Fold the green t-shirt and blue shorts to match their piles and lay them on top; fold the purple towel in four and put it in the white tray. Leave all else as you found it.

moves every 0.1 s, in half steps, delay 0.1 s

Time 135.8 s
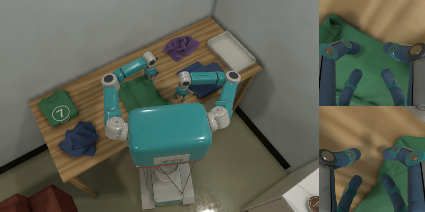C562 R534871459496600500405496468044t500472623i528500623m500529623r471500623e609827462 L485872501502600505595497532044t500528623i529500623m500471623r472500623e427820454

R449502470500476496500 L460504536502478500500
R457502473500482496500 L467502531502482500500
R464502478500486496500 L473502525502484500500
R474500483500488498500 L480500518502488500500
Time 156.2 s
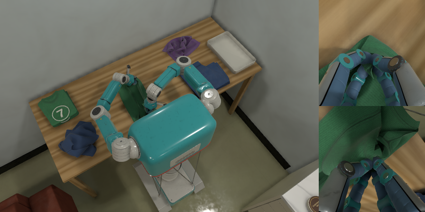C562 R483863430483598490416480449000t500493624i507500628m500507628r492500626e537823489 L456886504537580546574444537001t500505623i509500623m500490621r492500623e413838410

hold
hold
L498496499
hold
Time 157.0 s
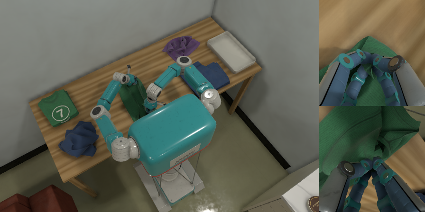C562 R483863430483598490416480450000t500493624i507500628m500507628r492500626e538824489 L457886504538580546574444537001t500505623i509500623m500490621r492500623e413838410

R494502494501500498500 L502498497
R491506492
R487510490502500497500
R487514487502500497500
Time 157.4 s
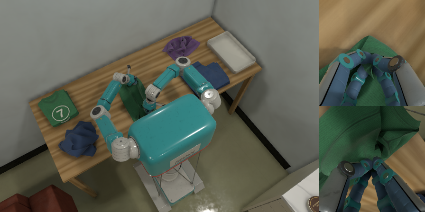C562 R481864429484598490416481450000t500493624i507500628m500507628r492500626e536824488 L457886504538580546574444537001t500505623i509500623m500490621r492500623e413838410

R485514486505500496500
R482516487503500495500
R482518487502500497500
R484518488502500497500
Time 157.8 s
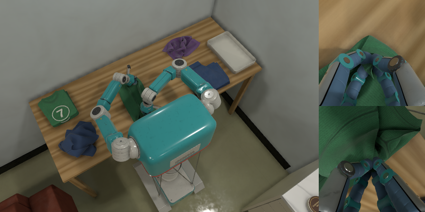C562 R478868426488599493415486449000t500493624i507500628m500507628r492500626e531825485 L457886504538580546574444537001t500505623i509500623m500490621r492500623e413838410

R484518488503500495500
R484518488
R486520489504500498500
R486520489503500495500
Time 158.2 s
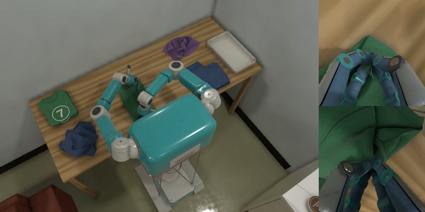C562 R474873424491599494415489449000t500493624i507500628m500507628r492500626e526826481 L457886504538580546574444537001t500505623i509500623m500490621r492500623e413838410

R485520491503500495500
R487522490502500497500
R488520493502500497500
R490516494
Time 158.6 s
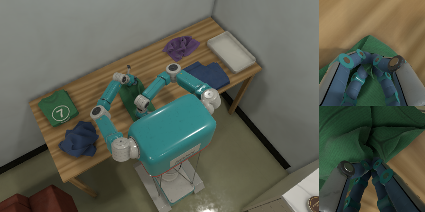C562 R471878423494600496414493449000t500493624i507500628m500507628r492500626e522828478 L457886504537580546574444537001t500505623i509500623m500490621r492500623e413838410

R491512495503500499500
R496510495 L503496499
R498506496501500498500
hold
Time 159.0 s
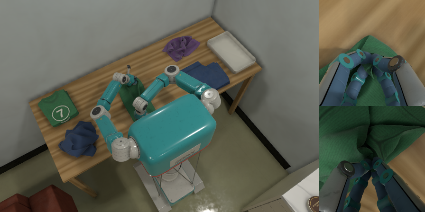C562 R469881422495600498414495449000t500493624i507500628m500507628r492500626e520829476 L457886504537580546574444537001t500505623i509500623m500490621r492500623e413838410

hold
hold
R501500498 L498498499
R501504498 L497498498501500498500
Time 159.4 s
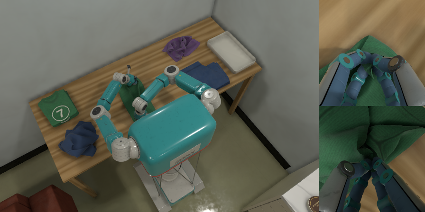C562 R469881422496600498414495449000t500493624i507500628m500507628r492500626e520829475 L457886504537580546574444537001t500505623i509500623m500490621r492500623e413838410

R501508498 L498500496502500497500
R498510499 L496500495504500498500
R498510499 L496500495504500498500
R499510497 L498500496503502495500
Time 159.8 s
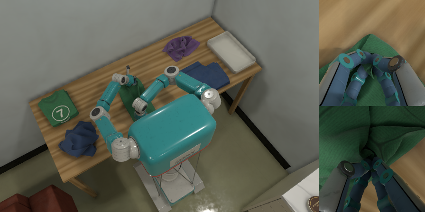C562 R469884422496600498414495449000t500493624i507500628m500507628r492500626e520830475 L456886503539579547573442536001t500505623i509500623m500490621r492500623e412839409

R499508497 L498500496
R501506498 L498500496501500498500
R501502498
hold
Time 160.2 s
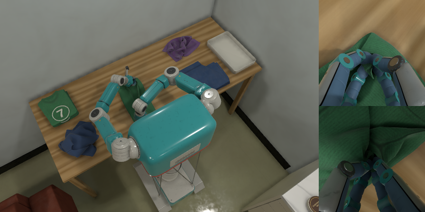C562 R469886422496600498414495449000t500493624i507500628m500507628r492500626e520831475 L455887503541577548572440535001t500505623i509500623m500490621r492500623e411840408

hold
Rt500530473i449500448m500449448r541500454 Lt500471474i462500461m500535467r539500459
Rt500514487i467500472m500466472r524500477 L499496497t500487488i478500481m500520485r523500480
R501496498t500492498i492500490m500491489r496500495 L499494497499500502500t500508498i503500497m500497499r497500496
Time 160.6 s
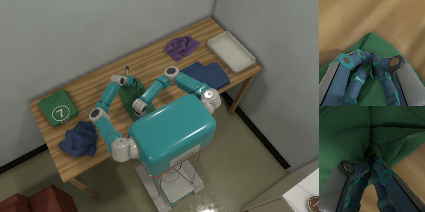C562 R469886422496600498414495449000t500493623i507500628m500507628r492500625e520832475 L455887503541577548572440535001t500505623i509500623m500490621r492500623e411840408

R499496497t500484500i517500495m500519497r485500498 L499494497t500516500i513500500m500488502r487500500
Rt500482502i519500495m500521495r482500500 L500494500499500502500t500518502i515500502m500487504r485500501
R498496499i520500496m500522496r485500501 L498494499498500503500i514500502m500488503
Rt500496501i510500500m500510499r494500501 L499492497t500504501i505500501m500495501r495500501
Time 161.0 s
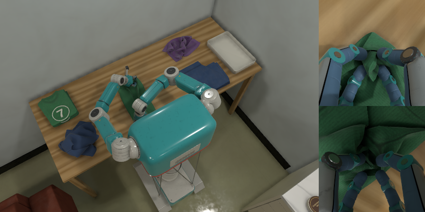C562 R468885422496600498414495449029t500477623i520500622m500520623r479500623e520831475 L455886503540578547573441536028t500521623i520500623m500480623r480500623e411840408

R501496498i502500501m500502501 L499492497501500503500t500499500m500499500
Rt500505498i496500500m500495500r506500498 L499494497501500503500i498500500m500501500r501500500
R501496498t500511495i486500495m500485495r516500493 L499494497498500503500
Rt500517492i478500490m500478489r523500488 Lt500495498i494500498m500507498r507500498
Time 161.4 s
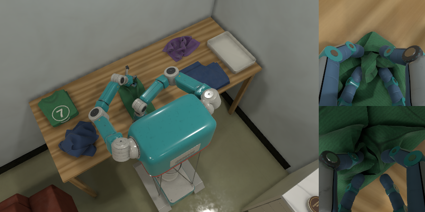C562 R468885422496600498414495449032t500478622i523500622m500524622r478500622e520831475 L455886502538580547574443536031t500522623i522500623m500477623r478500623e411839408

R501496498t500511496i485500494m500485493r515500493 L501494498t500493497i491500496m500510496r510500496
Rt500503500i496500500m500496500r504500500 Lt500495498i494500497m500507497r507500497
Rt500498503i504500504m500504504r497500504 Lt500499500i498500500m500502500r502500500
Rt500497503i506500504m500505504r496500504 Lt500501501i502500501m500498501r498500501
